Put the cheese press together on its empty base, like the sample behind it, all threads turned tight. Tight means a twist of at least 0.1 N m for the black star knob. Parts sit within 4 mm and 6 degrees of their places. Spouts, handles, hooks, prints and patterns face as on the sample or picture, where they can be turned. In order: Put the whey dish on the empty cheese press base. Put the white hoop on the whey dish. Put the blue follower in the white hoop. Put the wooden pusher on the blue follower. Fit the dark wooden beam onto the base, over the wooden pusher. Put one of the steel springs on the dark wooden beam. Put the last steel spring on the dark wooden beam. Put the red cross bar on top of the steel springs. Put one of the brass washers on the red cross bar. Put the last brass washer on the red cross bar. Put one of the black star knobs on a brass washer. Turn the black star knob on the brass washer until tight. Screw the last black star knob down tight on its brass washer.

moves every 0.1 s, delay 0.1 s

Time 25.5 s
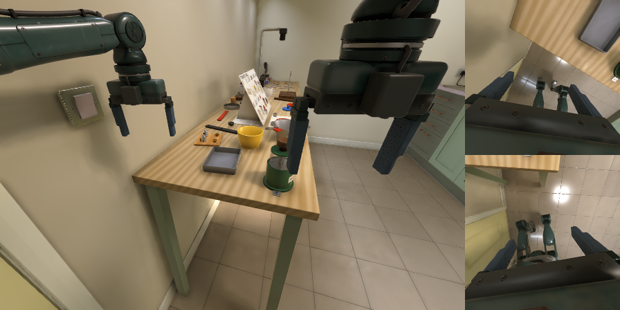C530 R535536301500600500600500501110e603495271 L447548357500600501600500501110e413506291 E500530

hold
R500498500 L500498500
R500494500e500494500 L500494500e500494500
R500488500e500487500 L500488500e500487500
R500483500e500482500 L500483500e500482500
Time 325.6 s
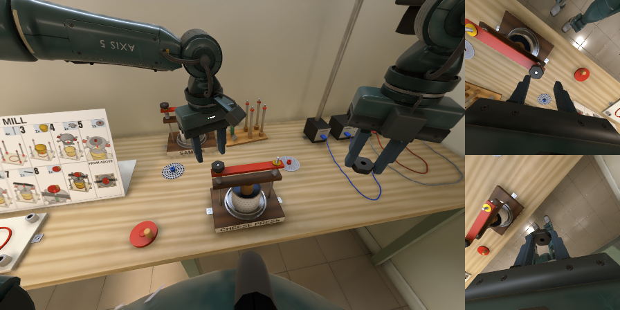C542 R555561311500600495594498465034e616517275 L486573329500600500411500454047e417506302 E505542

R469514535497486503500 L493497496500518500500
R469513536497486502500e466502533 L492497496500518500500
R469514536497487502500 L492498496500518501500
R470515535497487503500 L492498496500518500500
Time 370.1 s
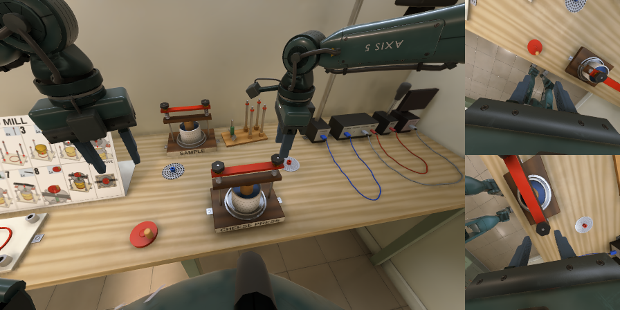C542 R532575338500600500496500600047e589505290 L448561308500600500590500543047e381523279 E505542

R505498494500482500500
R505499494500482500500
R505498494500482500500
R505498494500482499500
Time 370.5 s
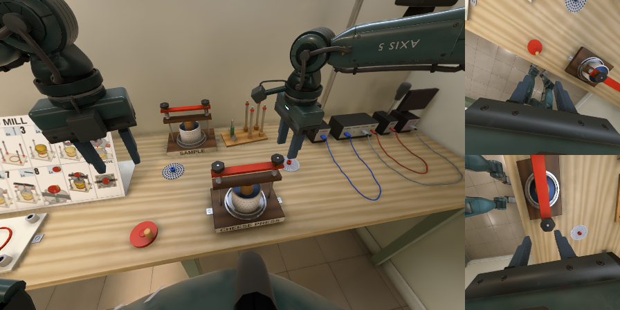C542 R534574336499600500469499595047e593506289 L448561308500600500590500543047e381523279 E505542

R505498494500482499500
R505498494500482500500
R505498494500482500500
R506498494500482500500
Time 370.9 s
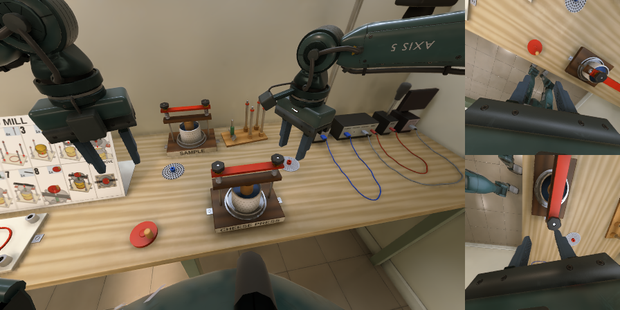C542 R536573333500600500444499583047e596507287 L448561308500600500590500543047e381523279 E505542

R505498494500482500500
R505497494500483500500e506499495
R505498494500483500500
R505498494500482500500
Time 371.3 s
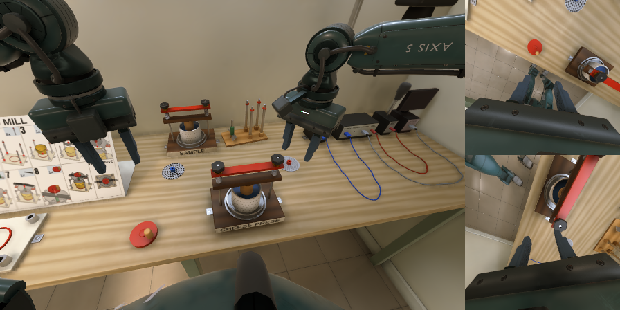C542 R538572331500600500426500567047e599507286 L448561308500600500590500543047e380523279 E505542

R505498494500482500500
R505498494500482499500
R505498494500482499500
R505498494500482500500
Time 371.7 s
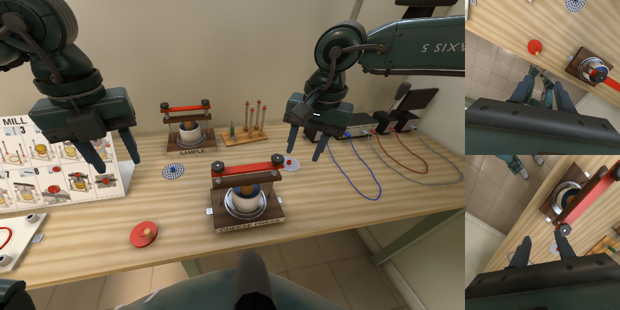C542 R541571328500600500409500541047e602508284 L448560308500600500590500543047e380523279 E505542

R505498494500482500500
R506497494500482500500
R505497494500482500500
R505498494500482500500
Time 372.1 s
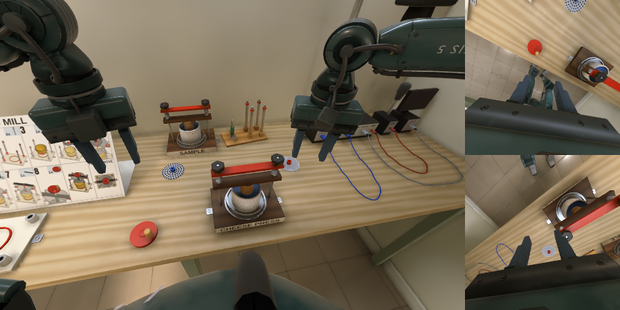C542 R543570325500600500401500514047e606510282 L448561308500600500590500543047e380523279 E505542

R505498494500482500500e506500495
R505498494500482500500
R505498494500482500500
R505498494500482500500
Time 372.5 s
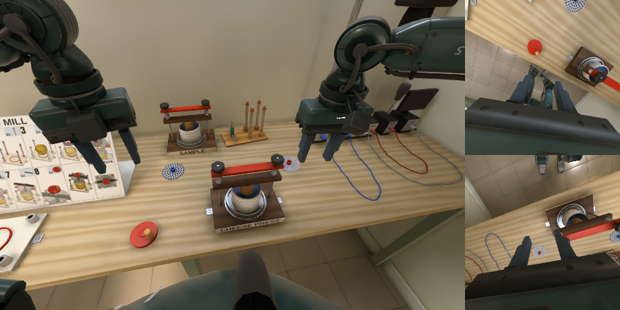C542 R545570322500600500401500486047e609511280 L448561308500600500590500543047e381523279 E505542

R505498495500484500500
R503499496500490499500
hold
hold
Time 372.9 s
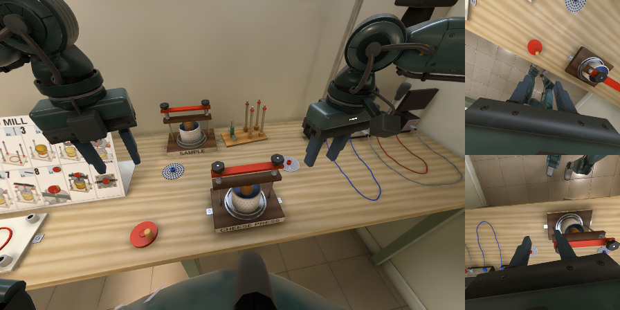C542 R547569320500600501406501467047e610512279 L448561308500600500590500543047e380523279 E505542

hold
R502499498500493500500
R505498495500485500500
R506498494500482500500
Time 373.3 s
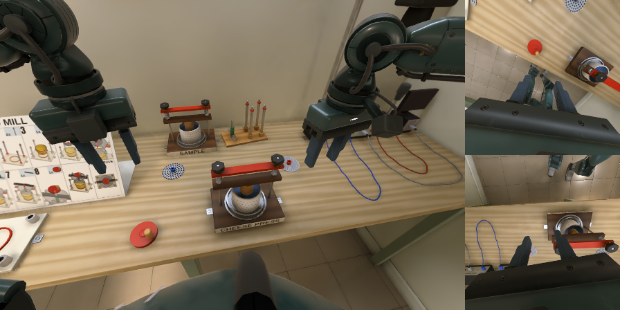C542 R548569320501600501409501460047e611512278 L448561308500600500590500543047e381523279 E505542

R505498494500482500500
R505498494500482500500
R505498494500482500500e505500494
R505498494500482500500
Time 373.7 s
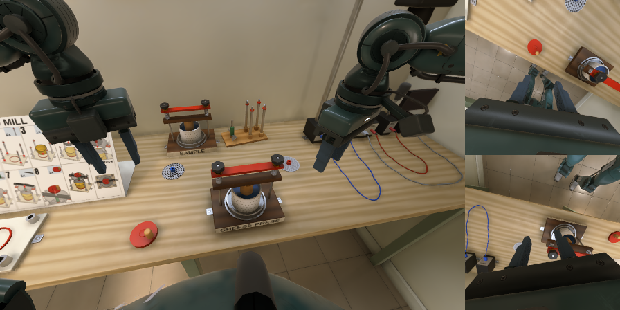C542 R550568317500600501423501436047e614513275 L448561308500600500590500543047e381523279 E505542

R505497494500482500500
R505498494499482500500
R505498494499482500500
R505498494500482500500
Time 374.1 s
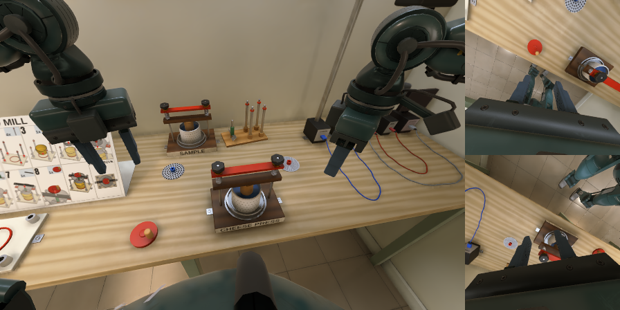C542 R552567314500600500444500417047e616515273 L448561308500600500590500543047e380523279 E505542

R505498494500482500500
R506498494500482499500
R506497494500482499500
R505498494500482500500
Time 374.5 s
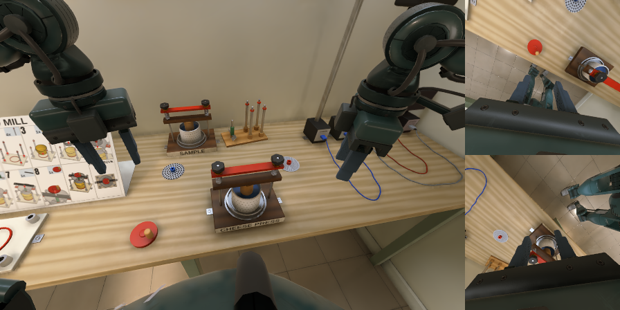C542 R555566312500600500469500405047e619516271 L448561308500600500590500543047e380523279 E505542

R505498494500482500500
R505498494500482500500e504500493
R505498494500482500500
R505497494500482500500
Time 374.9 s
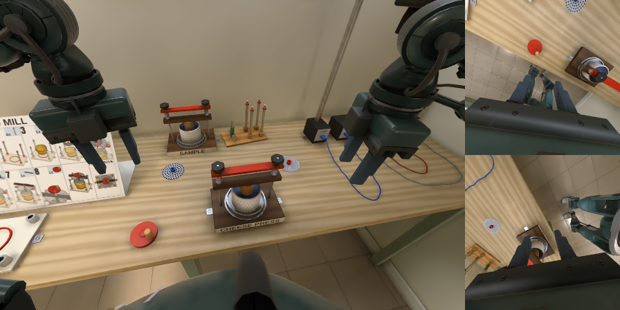C542 R557564309500600500497500400047e621517268 L448561308500600500590500543047e380523279 E505542

R505497494500482500500
R505498494500482500500
R505498494500483500500
R505498494500483500500
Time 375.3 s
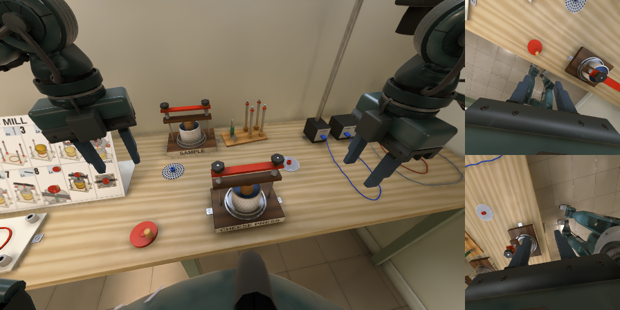C542 R559563306500600501524501403047e623519266 L448560308500600500590500543047e381523279 E505542

R505498494500482500500
R505498494500482499500
R505498494500482499500
R505498495500482500500e503499493
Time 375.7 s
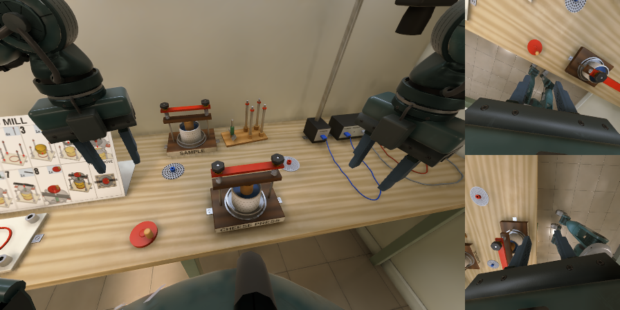C542 R561562304500600501550501413047e625521263 L448560308500600500590500543047e380523279 E505542

R505498494500482500500e504501493
R505498494500482500500e504503494
R505498494499482500500
R505498495499484500500
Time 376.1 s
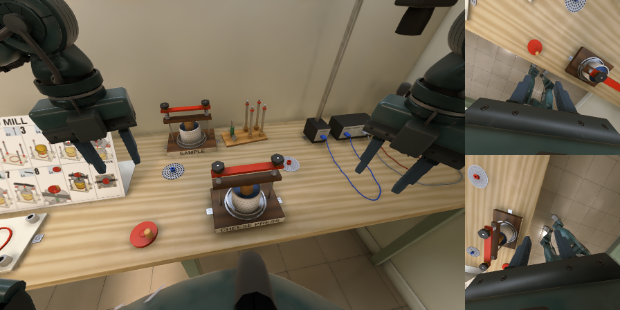C542 R564562301500600501572501430047e626522261 L448561308500600500590500543047e380523279 E505542

R504498495500486500500
R502499497500492500500
hold
hold
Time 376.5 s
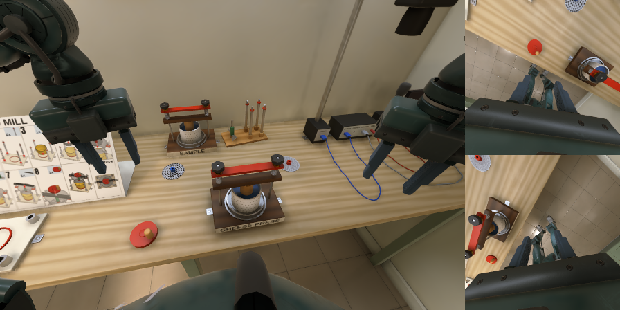C542 R565561299499600500582501443047e627523259 L448561308500600500590500543047e380523279 E505542

hold
hold
hold
hold
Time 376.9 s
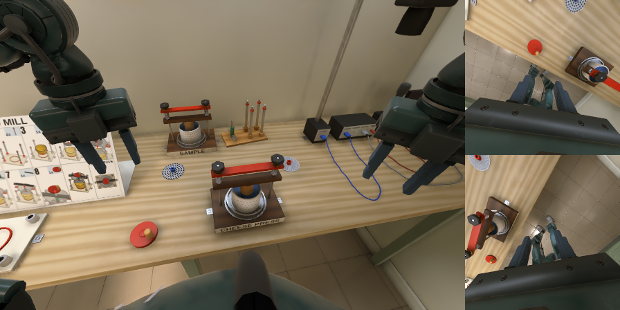C542 R565561299499600500582500443047e627523259 L448561308500600500590500543047e380523279 E505542

hold
hold
hold
hold
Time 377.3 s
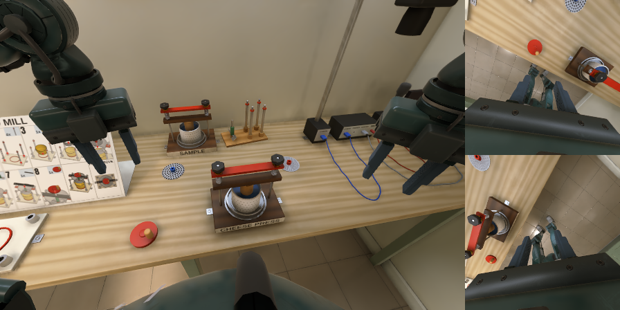C542 R565561300499600500582500443047e627523259 L448561308500600500590500543047e380523279 E505542

done
